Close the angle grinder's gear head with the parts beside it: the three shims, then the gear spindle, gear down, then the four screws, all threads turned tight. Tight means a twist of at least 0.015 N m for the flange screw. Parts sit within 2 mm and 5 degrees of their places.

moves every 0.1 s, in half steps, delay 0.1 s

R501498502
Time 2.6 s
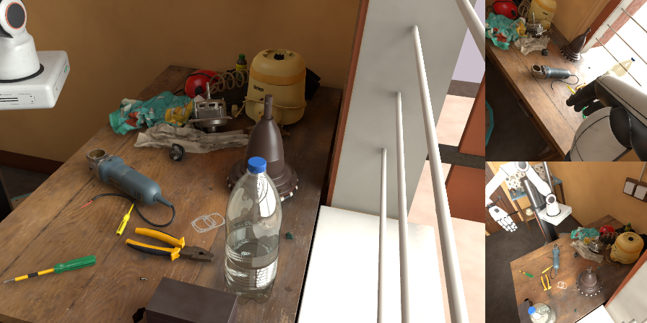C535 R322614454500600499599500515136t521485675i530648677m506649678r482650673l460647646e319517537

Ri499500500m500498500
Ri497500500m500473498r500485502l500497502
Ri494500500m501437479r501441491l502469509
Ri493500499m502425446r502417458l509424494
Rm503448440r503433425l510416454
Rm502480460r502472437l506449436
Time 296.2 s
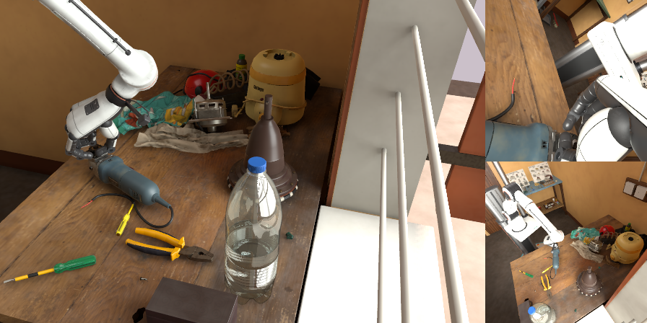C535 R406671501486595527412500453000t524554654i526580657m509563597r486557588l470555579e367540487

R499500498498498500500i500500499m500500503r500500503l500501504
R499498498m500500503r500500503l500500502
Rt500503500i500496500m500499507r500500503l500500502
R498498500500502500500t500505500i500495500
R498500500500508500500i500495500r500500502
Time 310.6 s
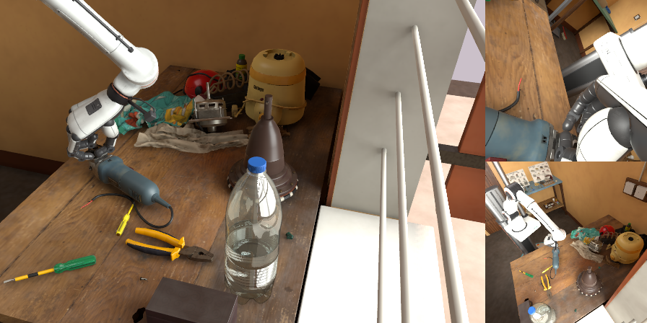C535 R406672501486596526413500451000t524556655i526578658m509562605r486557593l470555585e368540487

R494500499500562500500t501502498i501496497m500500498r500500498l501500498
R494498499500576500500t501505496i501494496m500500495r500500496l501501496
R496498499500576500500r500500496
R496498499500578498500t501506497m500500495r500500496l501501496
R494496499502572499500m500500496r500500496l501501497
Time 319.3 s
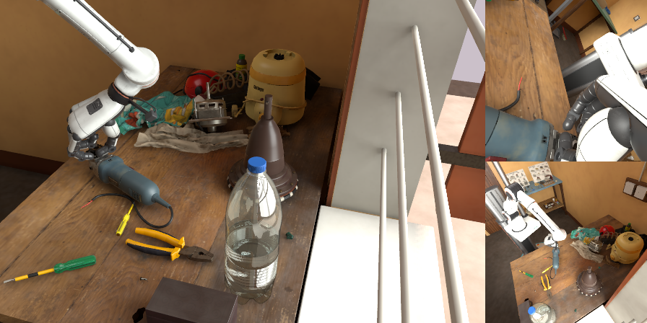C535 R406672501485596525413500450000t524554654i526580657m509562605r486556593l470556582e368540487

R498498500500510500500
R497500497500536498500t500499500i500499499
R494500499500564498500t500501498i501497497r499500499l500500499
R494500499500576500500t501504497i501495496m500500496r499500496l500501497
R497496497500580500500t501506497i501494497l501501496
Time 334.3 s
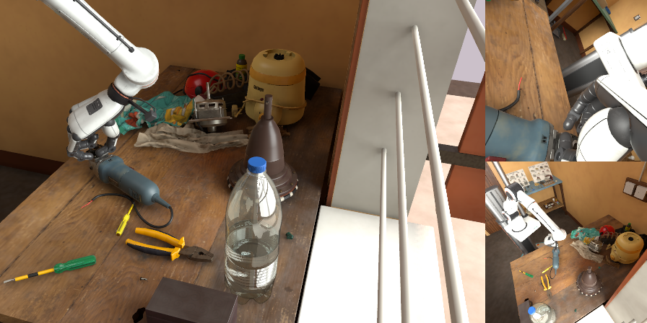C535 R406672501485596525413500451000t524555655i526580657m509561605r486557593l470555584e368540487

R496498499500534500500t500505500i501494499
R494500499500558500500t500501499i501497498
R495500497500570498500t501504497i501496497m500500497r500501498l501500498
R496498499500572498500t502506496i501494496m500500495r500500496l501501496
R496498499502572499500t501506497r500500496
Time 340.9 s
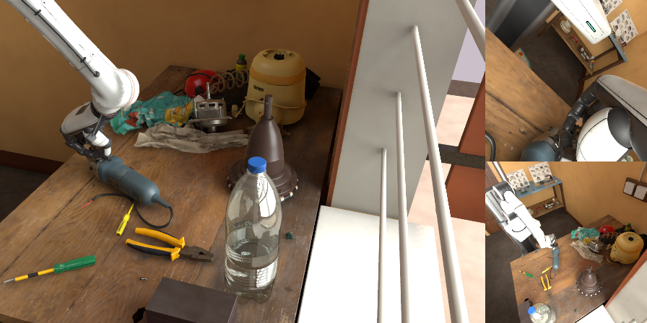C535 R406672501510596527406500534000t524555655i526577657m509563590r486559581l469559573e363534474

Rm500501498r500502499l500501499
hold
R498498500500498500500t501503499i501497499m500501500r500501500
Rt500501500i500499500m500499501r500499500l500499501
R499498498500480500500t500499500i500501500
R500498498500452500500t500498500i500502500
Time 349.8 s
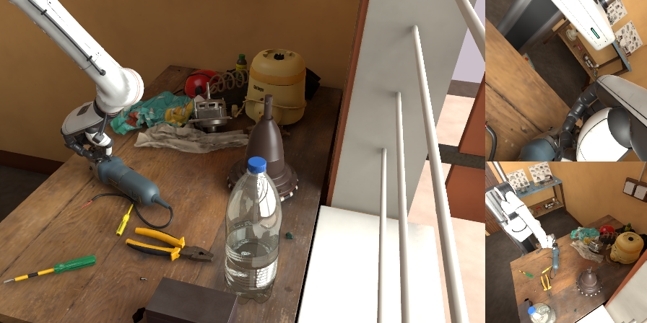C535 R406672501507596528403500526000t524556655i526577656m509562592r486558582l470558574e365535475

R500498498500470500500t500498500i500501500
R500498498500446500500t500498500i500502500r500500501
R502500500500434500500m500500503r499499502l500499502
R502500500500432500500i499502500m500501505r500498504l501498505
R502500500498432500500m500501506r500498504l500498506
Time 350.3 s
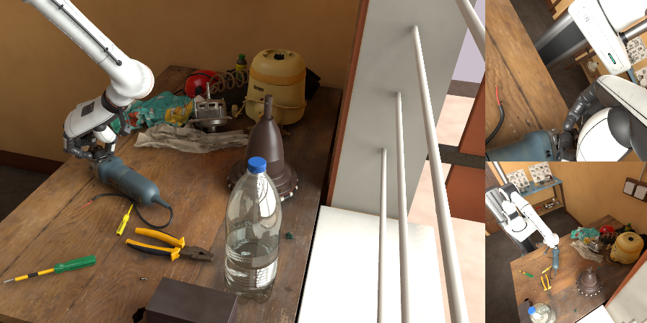C535 R406672501494595529402500478000t524554655i526580656m509562597r486557587l470557578e367539482

R502500500498438500500m500502505r500500503l500499506
R502498500498460501500m500500503r500500503l500500503
Rm499500503l501500502
R498500500498498500500r500500502
Rm500500503r499501502
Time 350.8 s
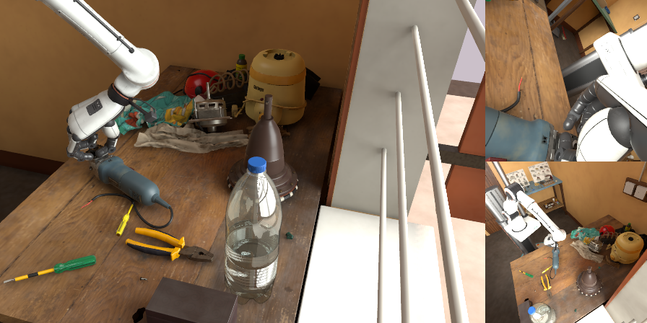C535 R406672501485596525413500450000t524553655i526581657m509562603r487556591l470555584e368540487

Ri500499500
Rt500503500i500497500m500500502r500501502
R499498498500502500500t501505500i501495500
R499498498500508500500i501495500
R496498499500530500500t500500499i500499500
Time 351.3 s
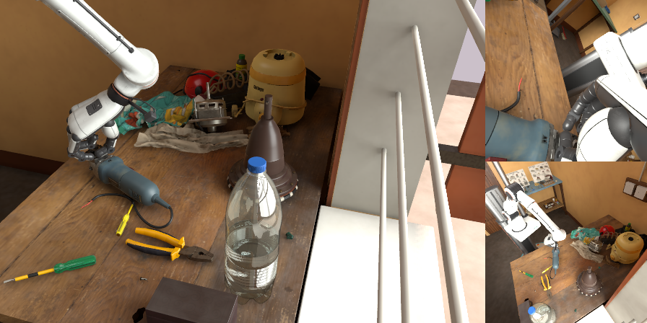C535 R406672501486596525412500453000t524556655i526578658m509562605r486557594l470556584e368540487

R494500499500554500500t500502498i500497498m500500499r500500499
R495500497500566500500t501504497i501496497m500500495r500500496l500500497
R497498497502568499500t501506497i501495497l501500496
R496498499502568499500m500500495r500500496l501501496
R496498499502562499500m500500496r499500496l501501496
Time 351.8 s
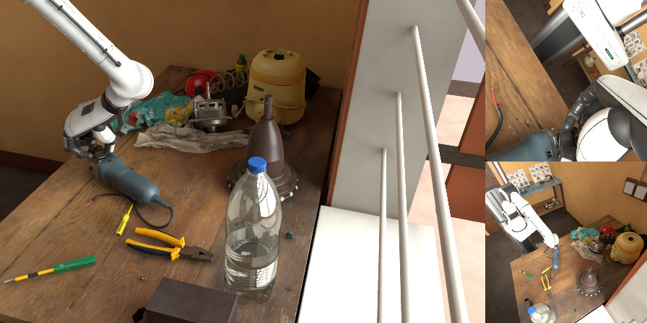C535 R406672501503596528400500510000t524556654i527577656m509562600r486557589l470556580e366536477

R496498499502538500500m500500496r499500496
R497498497502514500500m500500496r500501496l500501497
Rm500500496r500501496l500501497
R498498500m500500496r500501496l500501497
Rt501505498i501496498
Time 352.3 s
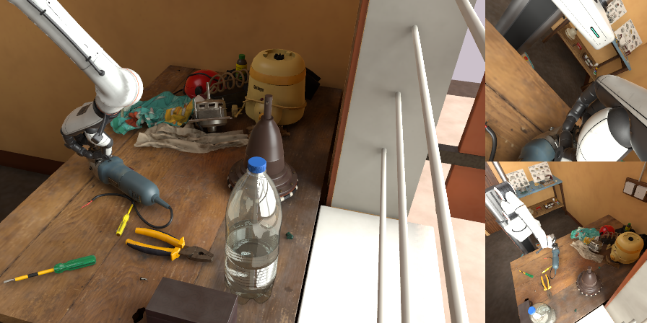C535 R406672501507596528404500527000t524556654i526577656m509562593r486558583l470558575e365535475

R498498500500498500500t500502499i500499499m500500501r500500501l500500501
R499498498500492500500t500499500i500501500m500500503r500500503
R499498498500470498500t500498500i500502500
R500498498500446498500r500500501
R502498500500434500500m500500503r500500502l500499502
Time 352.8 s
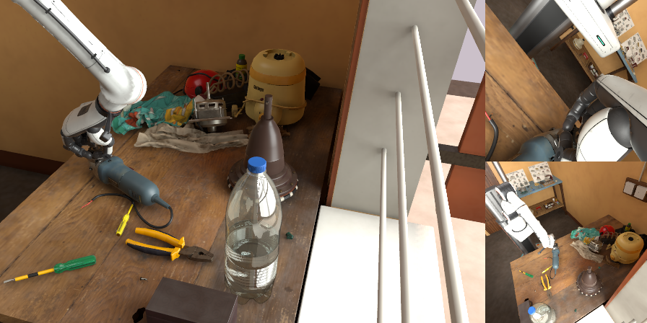C535 R406672501502595530400500505000t524554655i527579657m509562595r486558585l469558576e366536478

R502500500498432501500i499501500r500500504l501498505
R502500500498432500500m500500503r499501505l501498505
R502500500498436500500t500499500m500500503r499501505l501499505
R502500500498460501500m500500503r500500503
R500500500m500500503r500500503l500500502
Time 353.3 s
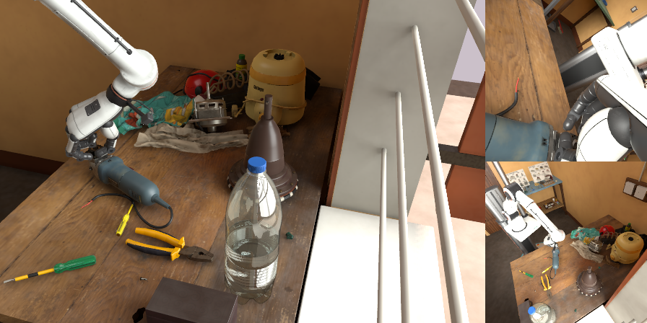C535 R406672501486596526413500451000t524553655i526581657m509562600r486558592l470555583e368540487

Rm499500503r500499502
Rm499500503l500500501
Rt500503500i500497500m500500504
Rt500505500i500495500
R498498500500508498500i501495500
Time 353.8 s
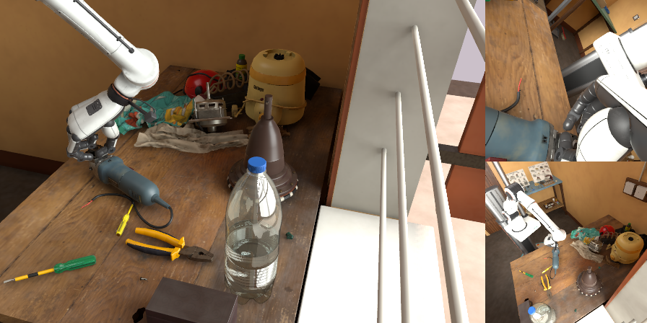C535 R406672501485596525413499451000t524556655i526578657m509561605r486557594l469555584e368540487

R498498500500532498500t500499500i501495500
R496500499500554500500t501501499i501497498m499501500
R495500497500566500500t501504497i500497497m500500496r500501496l501501497
R497498497502568499500t501507496i500496496m500499495r500500496l501501496
R496498499502570499500i501495497m500500495r500500496
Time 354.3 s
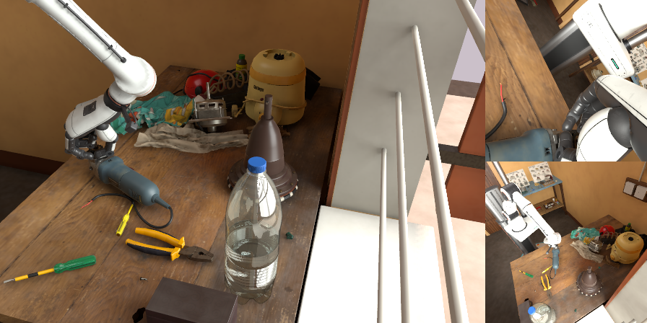C535 R406672501499596528400500497000t524555654i526577657m509561602r486558590l470556582e367537479

R496496499502564500500t501506497m500500495r500500496l501501496
R496496499502538500500m500500496r500500496
Rm500500496r500501496l500501497
R499498498502502499500m500500496r500501496l500501497
Rt500505498i500497499m500500496r500501496l500501497
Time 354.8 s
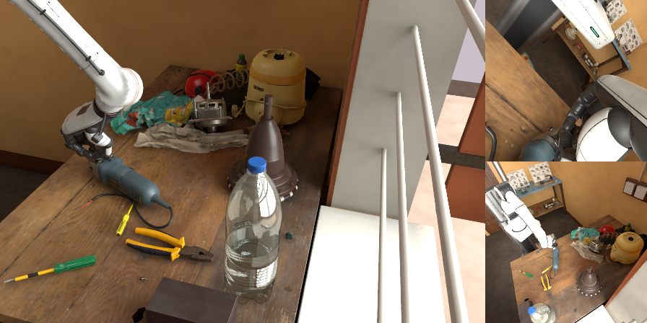C535 R406672501508596528404500528000t524555655i527577656m509562595r486558585l470558576e364535475

Rm500501496r500501496l500501497
Rl500501497
R498498500m500502498r499502498
Rt501503498m500501499l500500499
R498498500500498500500t500501499i500499499m500500501r500500501l500500501
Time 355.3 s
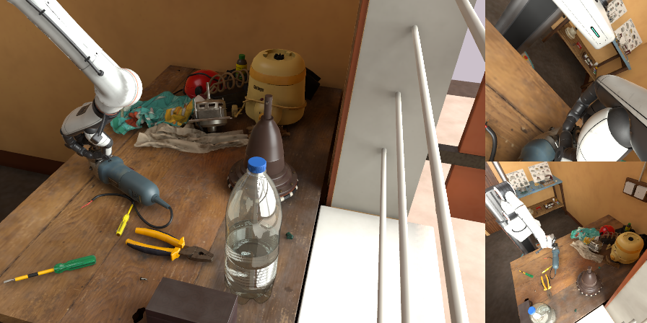C535 R406672501508596528404500528000t524556655i526577657m509564590r486560580l469559572e364534474

R498498500500492500500t500499500i500501500m500499501r501499501
R500498498500470500500t500499500i500502500
R500498498500446500500t500497500i500503500
R502500500500434500500t500498500m500500503r500499503l500499502
R502500500498432500500m500499508r499498506l502496504
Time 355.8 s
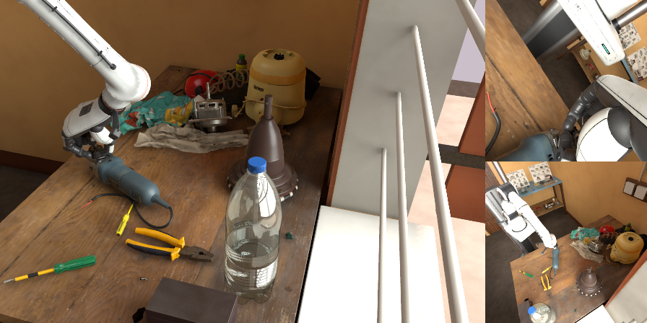C535 R406672501498595530400500493000t524553655i526580657m509563592r487559582l469559574e367538479

R502500500498430500500m500500509r499499505l501498504
R502500500498436500500l500499503
R500500500498460501500m500500503r500500503l500500502
Rm499500503l500500502
R498500500498498500500m499500503r500500503l501500502
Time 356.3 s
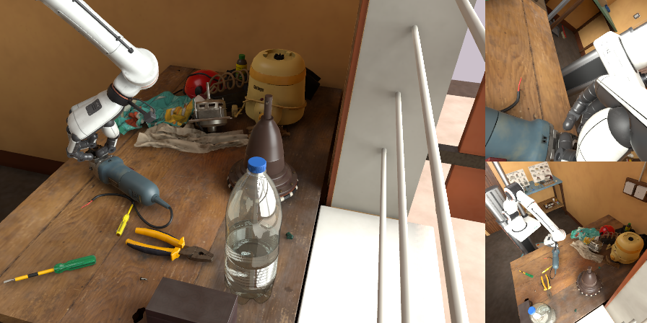C535 R406672501485596525413500451000t524553655i526581657m509562602r486557589l469556579e368540487

Rm500500503r500500503l501500502
Rt500503500i500497500m500500503r500500504l501499505
R499498498500502500500t500505500i500495500
R499498498500508500500t500505500i500495500r500500502
R496498499500530500500t500500499i500499500
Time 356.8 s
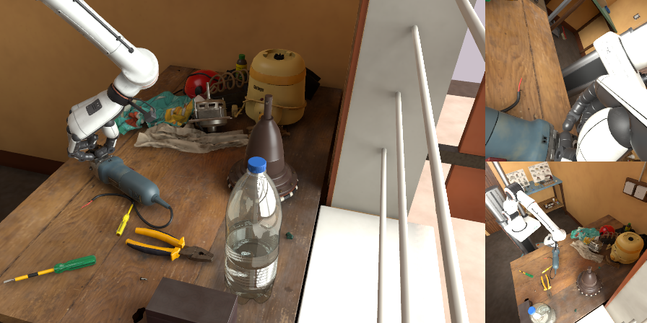C535 R406672501486596525412500453000t524556655i526578658m509562605r486557594l470555585e368540487

R494500499500554500500t501502498i501497498m500500499r500500499l500500499
R495500497502566499500t501504497i501495497m500500496r500500496l501500496
R497498497502570499500t501506497i501494497m500500495
R496498499502570500500m500500495r500500496l501501496
R496498499502564500500m500500495r500500496l501501496
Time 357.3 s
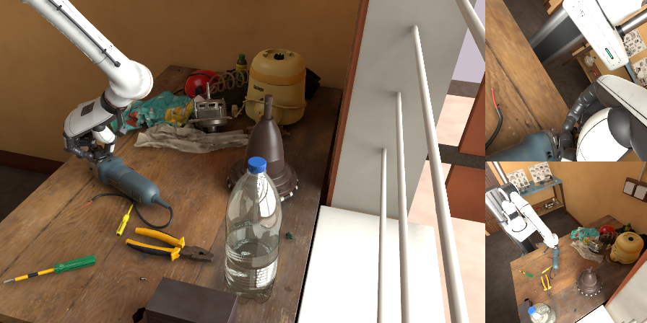C535 R406672501503596528401500510000t524555655i527577656m509562600r486557590l470556581e366536477

R496498499500540498500m500500496r500500496
R499498498502514499500i501495498m500500496r500501496l500501497
Rm500500496r500501496l500501497
Rt502507497m500500496r500501496l500501497
R498498500t501505498i500496498
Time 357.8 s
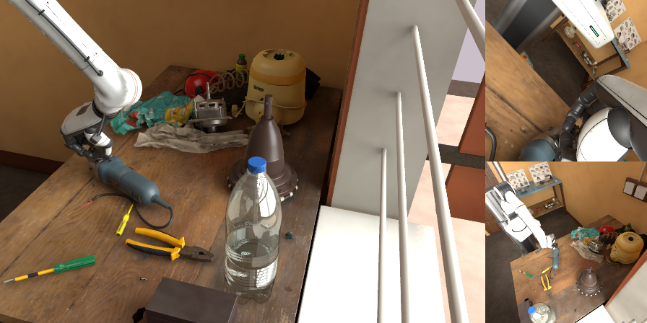C535 R406672501508596528404500529000t524555655i527577657m509562593r486558583l470557575e364534474

R498498500500498500500t500502499i500499499m500500501r500500501l500500501
R498498500500492500500t500499500i500501500m500500503r500500503
R500498498500468500500t500498500
R500498498500444500500t500497500i500502500r500500501
R502500500500434500500t500499500i499502500m500500503r500499503l500500502
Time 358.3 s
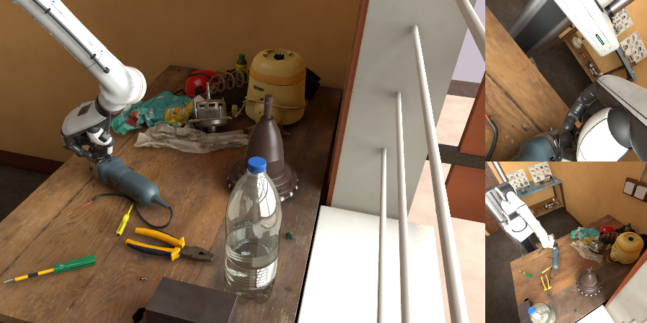C535 R406672501502595530400500505000t523554655i527578657m509562595r486558585l469557576e366537478

R502502500498432500500t501500500m500501505
R502500500498430500500m500502505r499500503l500499502
R502498500498434500500m500501505r499500503l500500502
R500498500498460501500r500500503l500500502
Rm500500503r500500503l500500502
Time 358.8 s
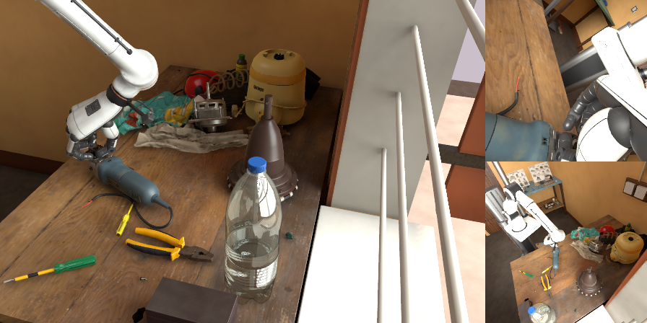C535 R406672501486596526413500451000t524553655i526580657m509563602r486557590l469557580e368540487

R498500500498498500500m499500503r500500503l500500502
R498500500r500500503l501500502
Rm500499502l501500502
hold
Rt500503500i500497500l501499502
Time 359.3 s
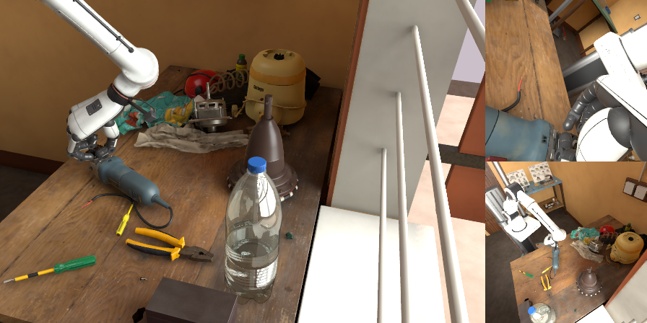C535 R406672501486596525413500450000t524553655i526580657m509562605r486557594l470557583e368540487

R498498500500502500500t500505500i501495500
R498498500500508500500t500505500i501495500
R497498497500530500500t500501499i500498499
R497500497500552500500t500503497i500496497m500500498r500500498l500500499
R494500499502562499500t501506496i501495496m500499495r500500496l500500496
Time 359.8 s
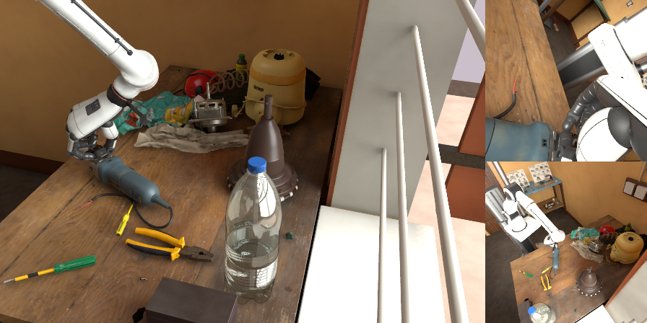C535 R406672501491596527404499471000t524556655i526577657m509561605r486557593l470556584e368539484

R496498499502564499500r500500496l501500496
R496498499502566500500i501495497m500500495r500500496l501501496
R496498499502562500500m500500495r500500496l501501497
R496498499502538499500m500500495r500500496l501501497
Rm500500496r500501496l500501497
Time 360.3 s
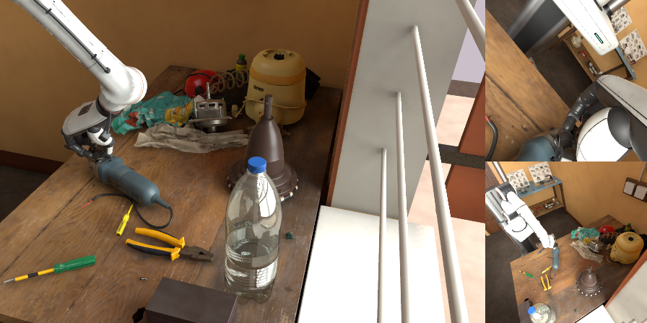C535 R406672501507596528403500524000t524556655i526577656m509561596r486557587l470557578e365535475

Rm500500496r500501496l500501497
R498498500500500500500t501505498i501497499m500501496r499501496l500501497
Rt501503498i500498499m500502498r499502498l500501498
Rm500502500r499502499l500501500
Rt500502499m500501501r500501501l500500501
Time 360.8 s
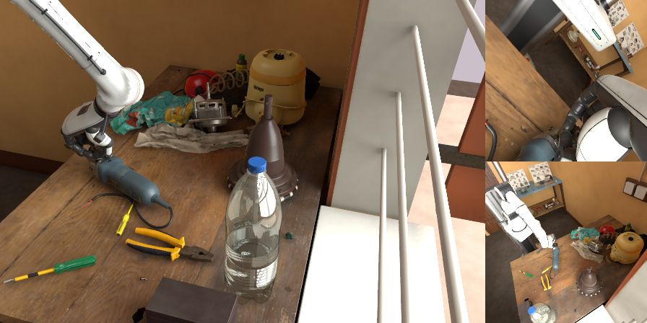C535 R406672501507596528403500524000t524555655i526577656m509563592r486559582l469559574e365535475

R499498498500498500500t500501500i500499500m500499500r500499500l500499500
R499498498500492500500t500499500i500501500
R500498500500470500500i500502500
R500498500500448500500t500498500i500502500l501500500
R502500500500436500500i500502500m500498504r500499503l501500502
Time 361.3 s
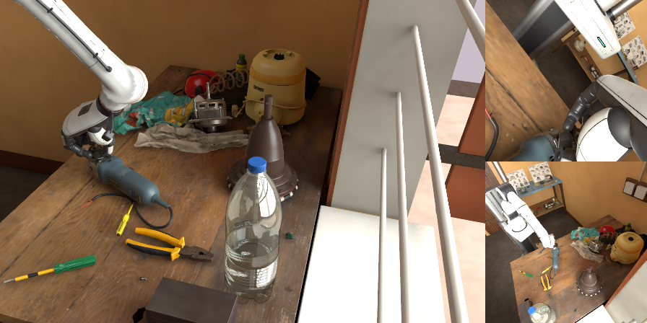C535 R406672501501596529400500503000t524554655i526579657m510562592r486558582l469558574e366537478

R502500499500434500500m499500509r500497504l500499502
R502500500498434500500m499500509r500500508l501498507
R502500500498440500500m500501506r500500506
R500500502498460500500m500500503l500500504
Rm500500503r500500503l500500503
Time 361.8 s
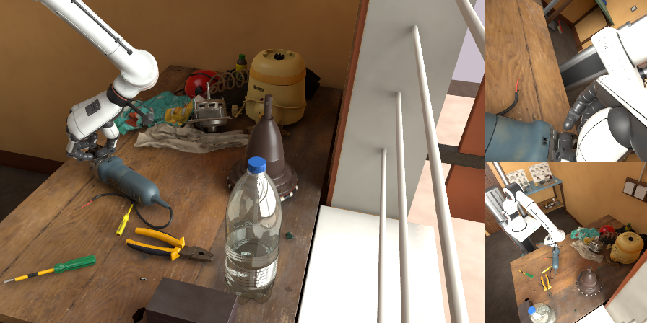C535 R406672501486596526413500451000t524553655i526580657m509561602r486556591l470556581e368540487

Rm500501503
Rr500501502
Rt500503500i500497500m500501502r500501501l501499501
R498498500500502500500t500505500i500495500
R499498498500508500500t500505500i500495500
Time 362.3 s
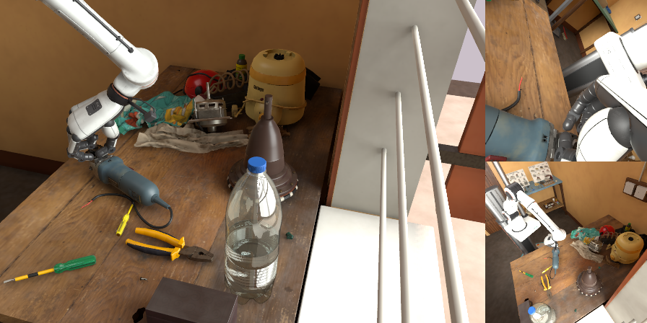C535 R406672501486596525413500451000t525556655i526578657m509562605r486557593l470555584e368540487

R497498497500530500500t500500499i500499499
R496500499500552500500t501502498i501497498m500500498r500500498l500501499
R496500499500564500500t501504497i501495497m500499495r500500496l501500496
R497498497502566500500t501505497i501495497r500500496l501501496
R497498497502566499500m500500495r500500496l501501496
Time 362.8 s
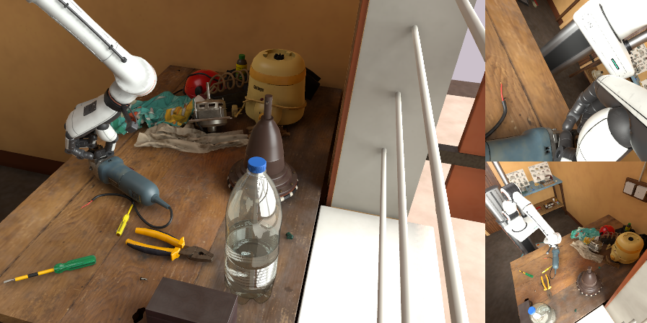C535 R406672501498596528400499495000t525556655i526577657m509561601r486557590l470556581e367538480

R496498499502562499500t501506497i501495497m500500495r500500496l501501496
R496498499502538499500m500500496r500501496l500501497
Rm500500496r500501496l500500497
R499498498500502500500m500500496r499501496l500501497
Rm500500496r499501496l500501497
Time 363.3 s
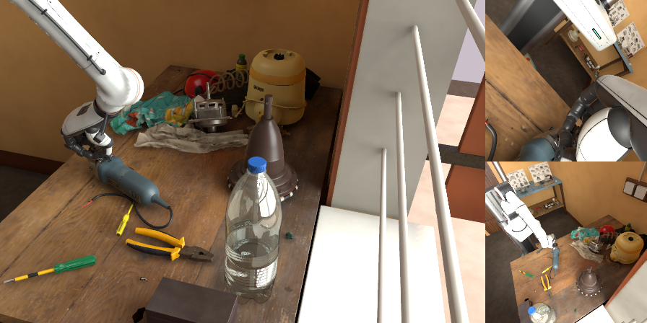C535 R406672501507596528403500525000t525556655i526577656m509561594r486558584l470557576e365535475

Rt500505497i500496498m500501496l500501497
R498498500t500503499i500497499m500501498l500501499
R498498500502498500500t500501500i500499500m500500501r500500501l500500501
R498498500500492500500t500499500i500501500m500499502
R499498498500470500500t500499500i500502500m500499502l501499501
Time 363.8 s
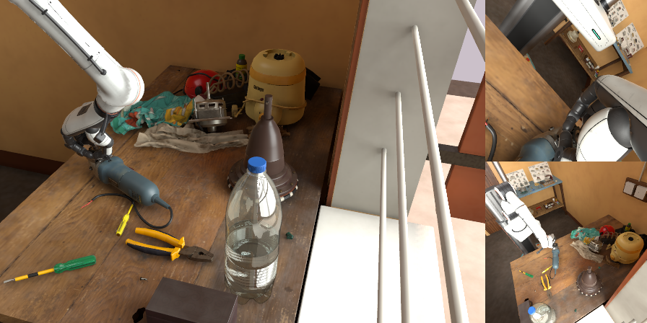C535 R406672501506596528403500522000t524556655i526578657m509562592r486558582l469558574e365535475

R500498498500448498500t500498500
R502500499500436500500m500500503r500499503l501499502
R502500500500434500500i500501500r500499506l500499502
R501500502498434500500m499502507r500499506l501497504
R501500502498436500500r500500506l501497504
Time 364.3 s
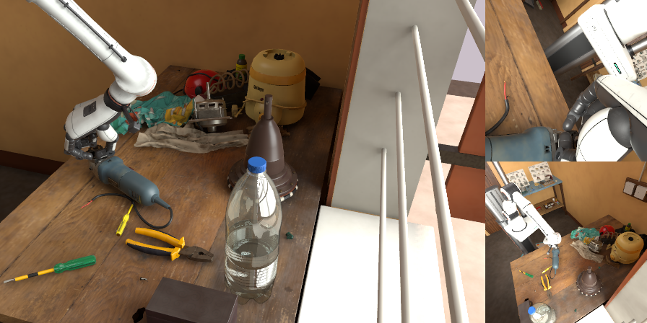C535 R406672501491595528406501466000t524554655i526580657m509562597r486557588l469556577e368539484

R500500500498462501500m500501505r500501505l501498504
R500500500498486501500m500500503r500500503
Rm500500503r500500502l500500502
R498498500m500500503l500501502
Rt500503500i500497500m500500503r500500501l500502503
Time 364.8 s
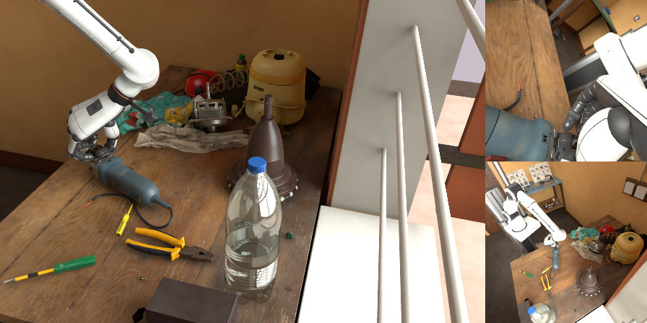C535 R406672501485596525413500450000t524554655i526580657m509562603r486557593l470554583e368540487

R499498498500502498500t500505500i500495500
R498498500500508498500t500505500i500495500
R496498499500530500500t500500499i500499499m500500501
R494500499500554500500t500502498i500497498m500500499r500500499l501500499
R495500497500564500500t501505497i501495497m500500495r500500496l501500496
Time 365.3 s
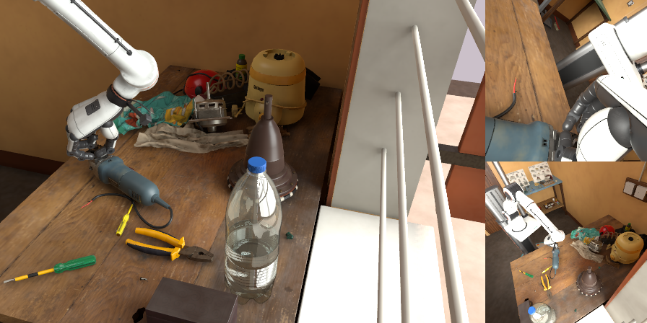C535 R406672501492596527404500470000t524556655i526578657m509562605r486557593l470556584e368539484

R497498497502566500500t501506497i501495497
R496498499502568499500i501494497m500500495r500500496l501501496
R496498499502564499500m500500496r500500496l501501496
R496498499502538500500m500500496r500500496
Rm500500496r500501496l500501497
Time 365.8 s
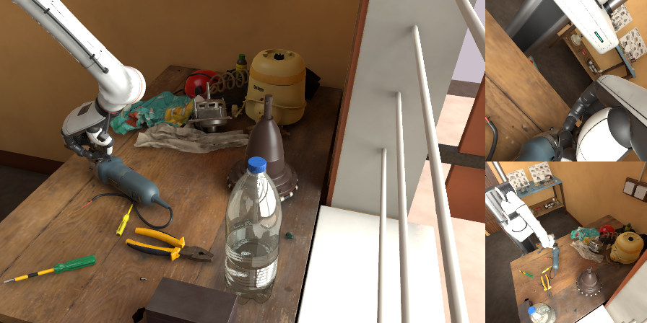C535 R406672501507596528403500525000t524555655i526577657m509562597r486557586l470557578e365535475

Rm500500496r499501496l500501497
Rm500500496r499501496l500501497
Rt501505497i501496498
Rt500502499i500499499m500500501r500500501l500500501
R499498498500492498500t500499500i500501500m500500503r501500502
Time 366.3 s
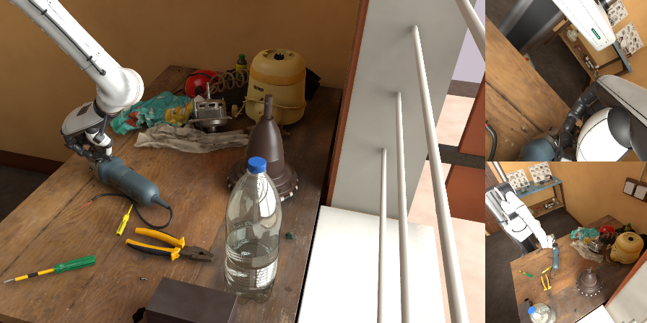C535 R406672501507596528403500525000t524555655i526577657m509562592r486557582l469558575e365535475

R500498498500470498500t500498500
R500498498500446500500i500502500r500500501
R502500500500436502500m500500503r499499503l501498503
R502500500498434500500m500500507r499500506l501498505
R502500500498432500500m499500507r500500506l500498506
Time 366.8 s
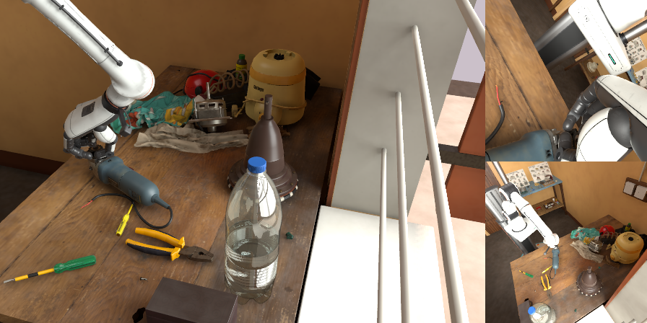C535 R406672501494595529402500478000t524554655i526580657m510562598r486557587l470556579e368539482

R502500500498438500500m499500506r500501505l500499505
R502500500498460501500r500500503
Rm500500503r500500503
Rl500500501
hold
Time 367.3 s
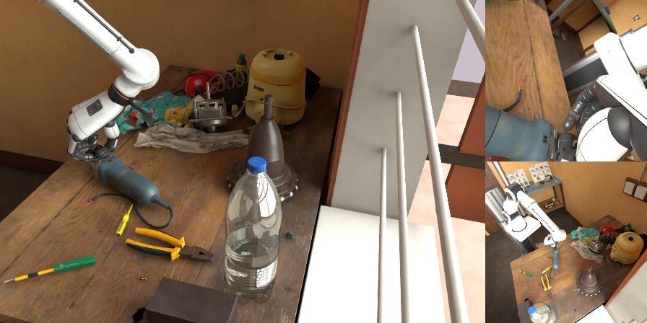C535 R406672501485596525413499450000t524554655i526580657m509562605r486557594l470555584e368540487

R498498500t500503500i500497500
R498498500500502498500t500505500i500495500
R498498500500508498500t500505500i500495500
R496498499500530500500t500500499i500499499
R494500499500554500500t501502497i501497497m500500498r500500498l501500498
R494500499500566500500t501505497i501495497m500500495r500500496l501501496
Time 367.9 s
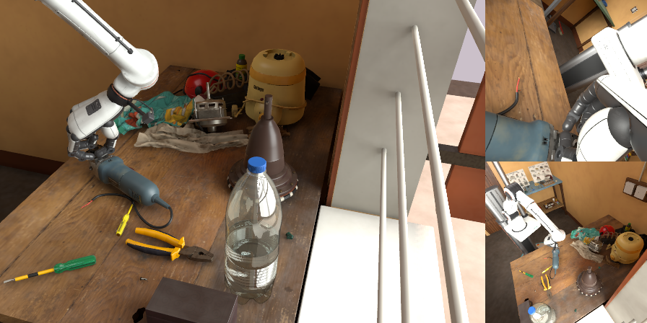C535 R406672501490596527406500465000t524556655i526578657m509562605r486557594l469555584e368539484

R497498497502566500500t501506497i501495497r500500496
R497496497502566499500m500500495r500500496l501501496
R496498499502564499500m500500496r500500496l501501497
R496498499502538499500m500500496r500500496l501501497
R499498498502514500500m500500496r499501496l500501497
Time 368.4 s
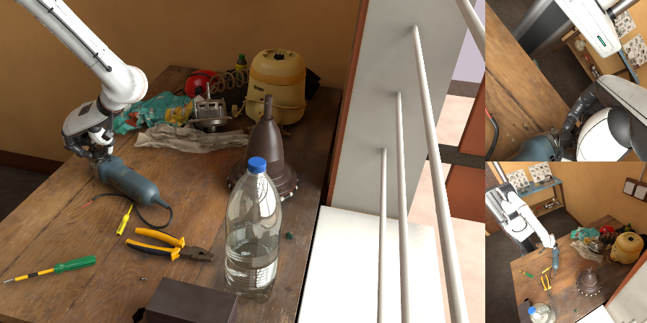C535 R406672501507596528403500524000t524556654i526577656m509562597r486557587l470557578e365535475

Rm500500496r499501496l500501497
Rm500500496r500501496l500501497
R498498500m500501496r500501497l500501497
hold
Rt501503499i501498499m500500499
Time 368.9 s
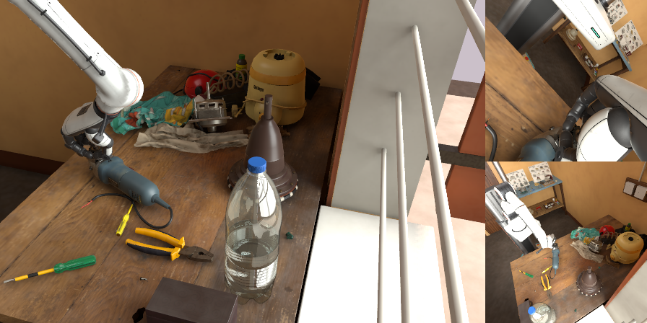C535 R406672501507596528404500526000t524556654i526577656m509563591r486558581l469559573e365535475

R499498498500496500500t500501500i500500501m500499502r500499501l500499502
R499498498500482500500t500499500i500501500
R500498498500458498500t500498500i500502500r500500501
R500498500500440500500
R500500500500432500500i499501500m500500506r500500505l500500502
